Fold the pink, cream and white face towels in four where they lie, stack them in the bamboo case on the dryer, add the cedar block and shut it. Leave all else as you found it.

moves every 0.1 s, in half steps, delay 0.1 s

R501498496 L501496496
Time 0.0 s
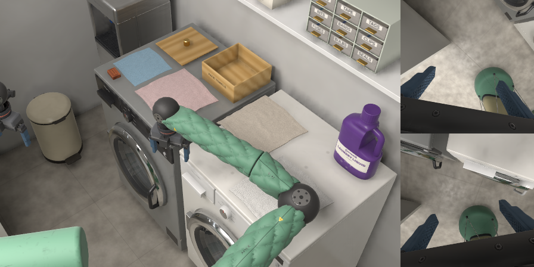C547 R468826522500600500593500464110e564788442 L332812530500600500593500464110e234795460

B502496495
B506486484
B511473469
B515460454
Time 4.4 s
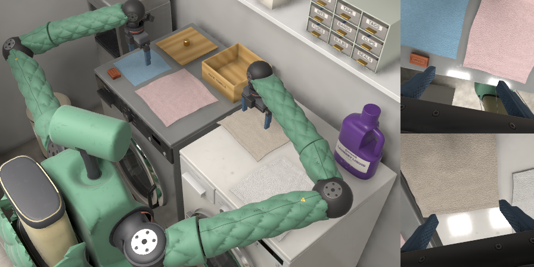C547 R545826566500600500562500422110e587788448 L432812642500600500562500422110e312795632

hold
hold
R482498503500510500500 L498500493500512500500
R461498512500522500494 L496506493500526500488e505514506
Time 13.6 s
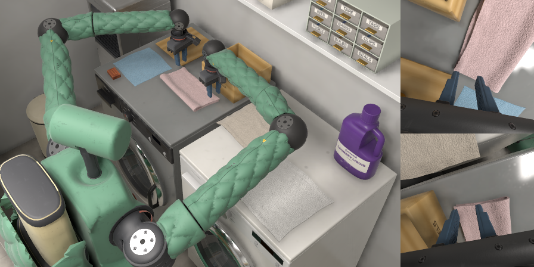C547 R508838612500600500418500443030e562775497 L472838666500600500435500424030e347782644

R566480390498500499500 L484474483500426500506e497492497
R565482386 L482478482500426500500e494498498
R565482384 L482478482500426500503e494498498
R565482386 L481478480498428499500e495496496
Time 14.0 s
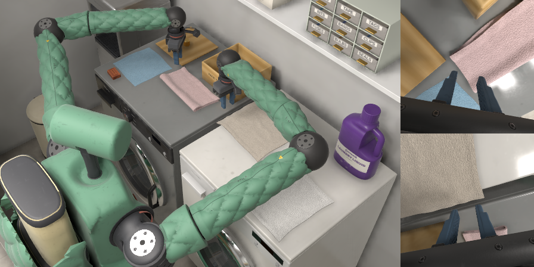C547 R522834591500600500418500443030e574772475 L469833663500600501482501402036e343780643

R567482384 L483478480498426499500e495494496
R565482386 L484476483500430500500e497492497
R564482388500500500497 L484478483500436500500
R563484391500500500497 L487484486500450500500
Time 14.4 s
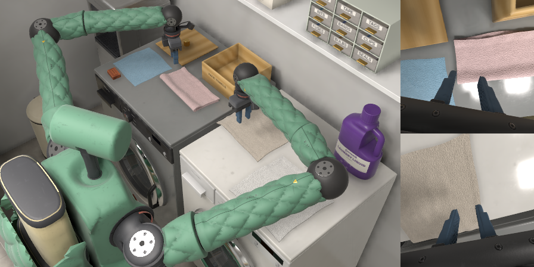C547 R536831568500600500418500443030e582772450 L465829659500600500533500405039e340780641

R557484400e514514402 L492490491499466502500
R546488420498500499500e507508425 L495494496499482502500
R530490448 L497494497500494500500
R514496475 L499498498
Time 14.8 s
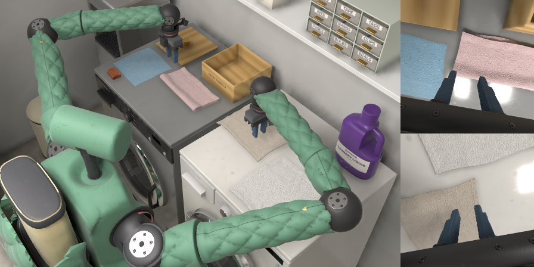C547 R548828548500600501418501443027e586774427 L464827657500600500557500418039e338780641

R503496490
hold
hold
L502512501
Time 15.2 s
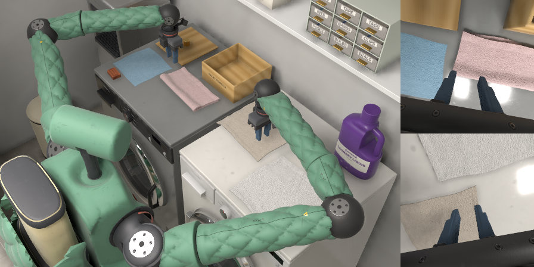C547 R550828545500600500418500443027e586775424 L464827658500600500557500418039e338780641

L505532506
L507558512e521524513
L508572515e521534514
L507576512
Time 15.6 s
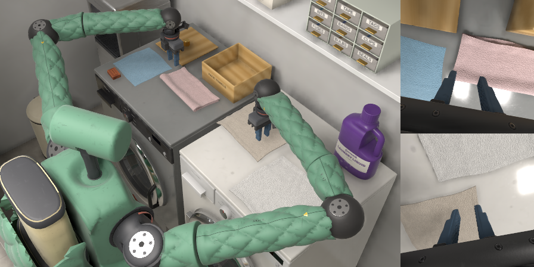C547 R550828545501600500418500443027e586775424 L465834659500600500557500418039e339782642

L505568506
L502558501
L501542498
L499526498
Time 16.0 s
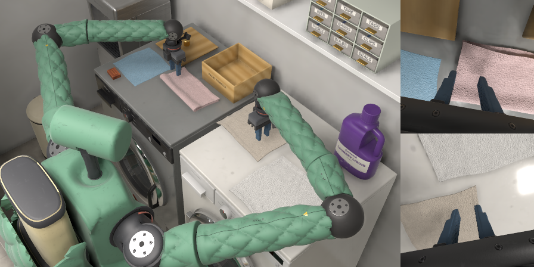C547 R550828545501600500418500443027e586775424 L466849661500600500557500418039e340788644

L501514496500502500488
L502504494
L505500491500500500490
L505500489500500500490
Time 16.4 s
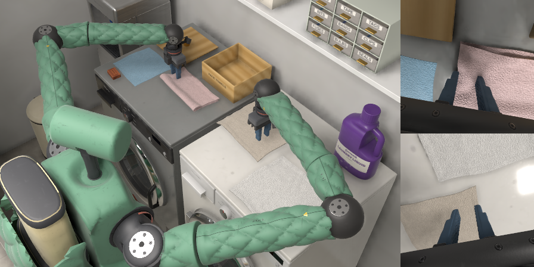C547 R550828545501600500418500443027e586775424 L466853661500600500556500417027e341789644

L506500485500500500490
L506500485500500500490e520488504
L506500487502500501490
L503500490502500501491
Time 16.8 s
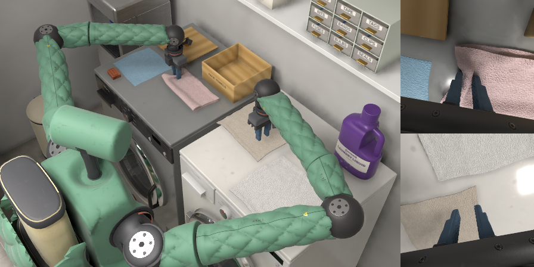C547 R550828545500600500418500443027e586775424 L467853659500600500557499418018e342789644

L502502494500500500491
L499500496498500499495
L499500498500500500494
L499500498500500500494
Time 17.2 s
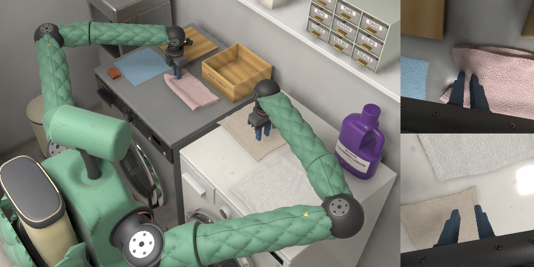C547 R550828545500600500418500443027e586775424 L468853658500600500557500418009e342788644

hold
hold
L502476492
L506452485
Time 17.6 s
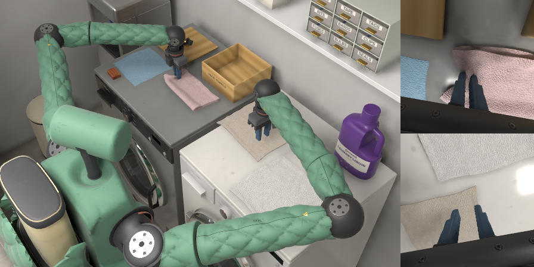C547 R550828545501600500418500443027e586775424 L468853658500600500557500418008e342788644

L516438473
L522440461
L529446450e541464502
L535456446e548462501
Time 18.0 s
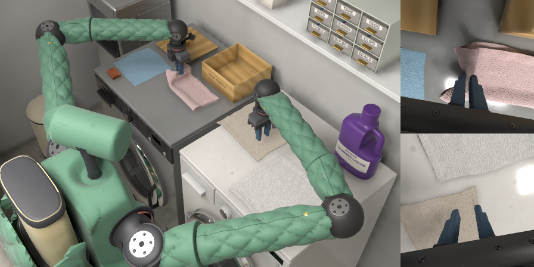C547 R550828545501600500418500443027e586774424 L472842653500600500557500418008e344785644

L541464439e553464503
L543474433e557470504
L544488429e559472505
L541500433e559480505
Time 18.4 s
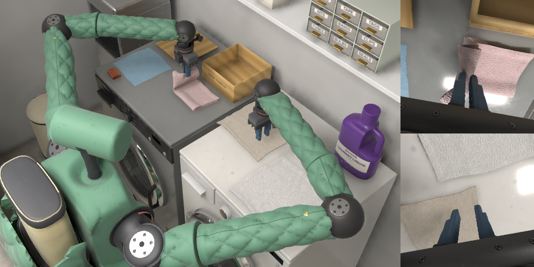C547 R550828545500600500418500443027e586774424 L480836640500600500557500418008e352777644

L539508437e562482503
L536518440e560484503
L532526449e555490504
L527534458e550500506
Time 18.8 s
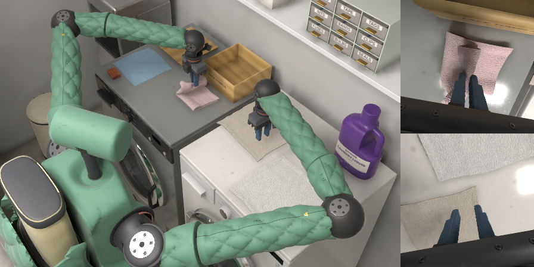C547 R550828545500600500418500443027e586775424 L488839628500600500557500418008e362773645

L517540470
L511540478500500500518
L509524482
L512506481500500500532
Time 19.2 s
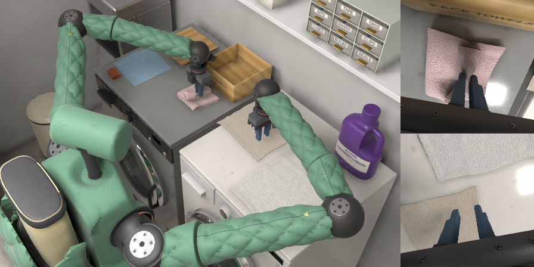C547 R550828545501600500418500443027e586774424 L492848623500600500557500418017e369773646

L513494479
L510494480
L506494487
hold
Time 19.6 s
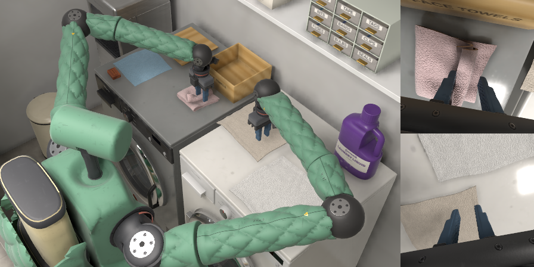C547 R550828545500600500418500443027e586774424 L495847619500600500557500418040e372773646

hold
hold
hold
hold
L502484492500504500500
